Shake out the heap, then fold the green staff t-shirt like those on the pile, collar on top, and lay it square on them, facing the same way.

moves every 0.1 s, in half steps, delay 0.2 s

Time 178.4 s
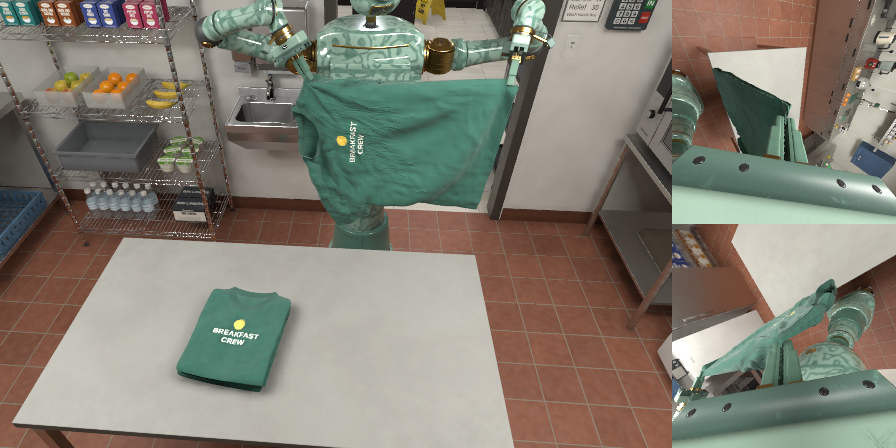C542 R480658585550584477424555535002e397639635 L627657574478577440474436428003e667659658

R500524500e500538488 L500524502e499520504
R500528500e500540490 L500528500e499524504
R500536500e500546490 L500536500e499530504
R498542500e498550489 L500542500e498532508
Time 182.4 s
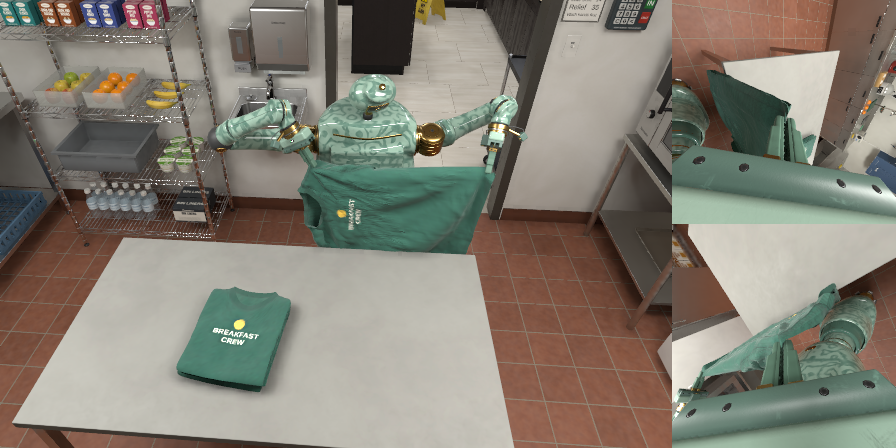C542 R480737584550584477424555535002e394728617 L627735574478577440473436428003e659725669

R500538502e499544484 L502538500e491538502
R500540502e499544484 L502538502e491538502
R500536502e499542484 L500536502e491538504
R500530502e502538480 L500530502e489534502
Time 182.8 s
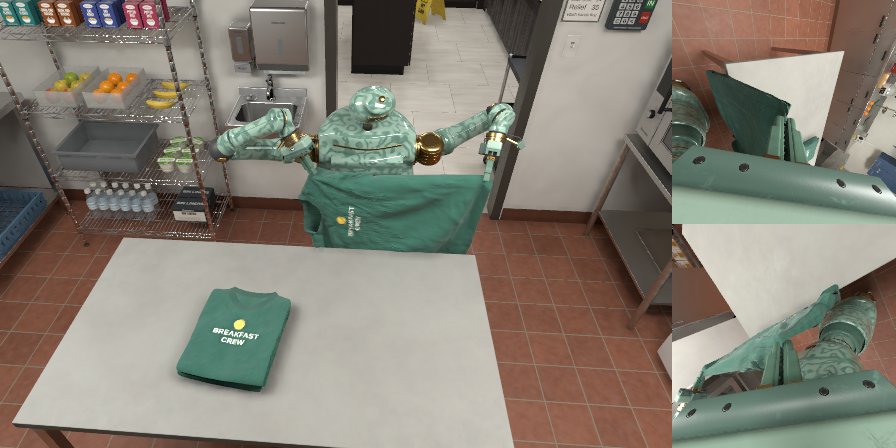C542 R480745584550584477424555535002e394738614 L627744574479577440473436428003e657733669

R500524502e503536476 L500522502e490532500
R500516502500500502500e504526480 L502516502500500502500e492524500
R500508502e503514486 L500508502e496514501
R501502504e499506494 L501502504
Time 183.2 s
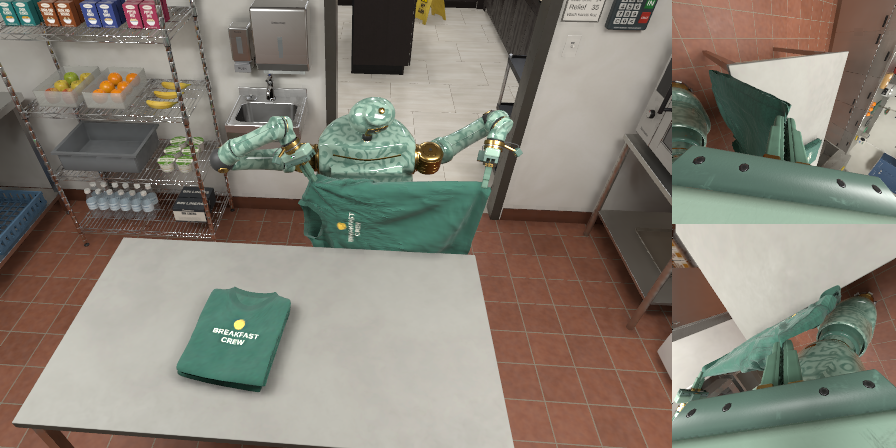C542 R480752584550584477424555536002e394747610 L627751574479577440473436428003e655741670

Re498502500
hold
hold
hold
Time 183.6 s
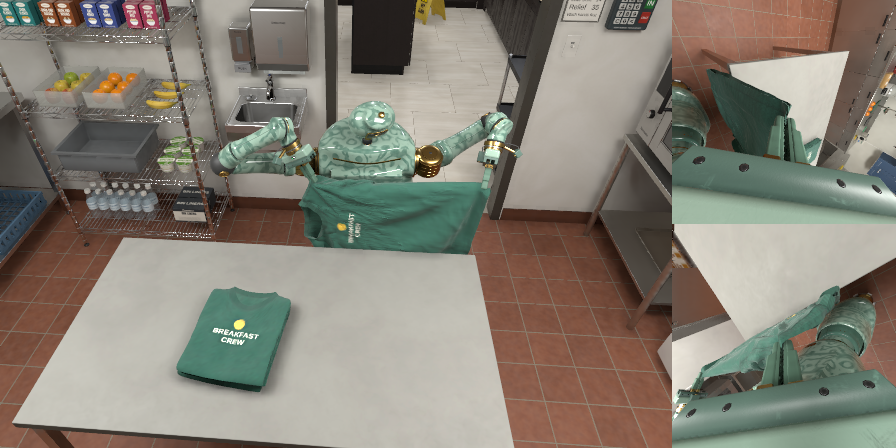C542 R481753585549584477424554535002e395748608 L628752575478577440474436428003e654743670

hold
hold
hold
hold
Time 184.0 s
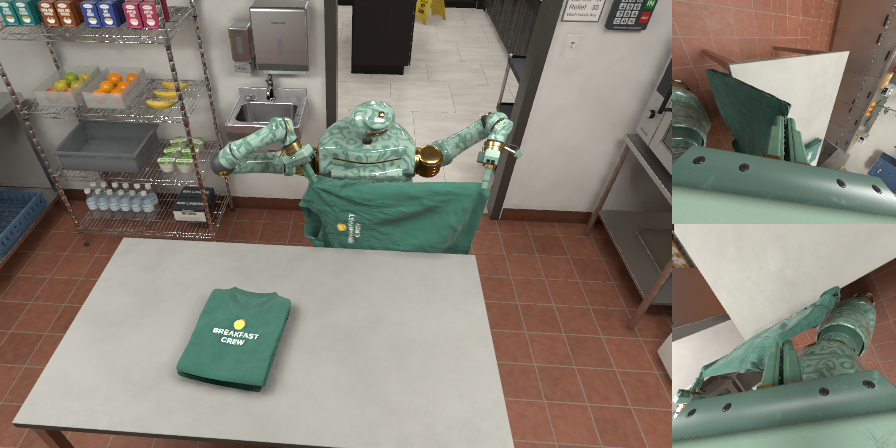C542 R481753585549584477424554535002e395748608 L628752575478577440474436428003e655743670

hold
hold
hold
hold
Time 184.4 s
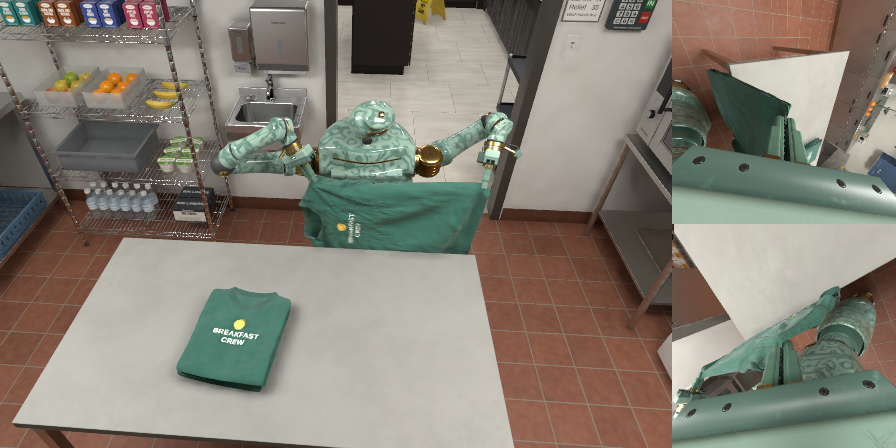C542 R481753585549584477424554535002e395748608 L628752575478577440474436428003e655743670

hold
hold
hold
hold
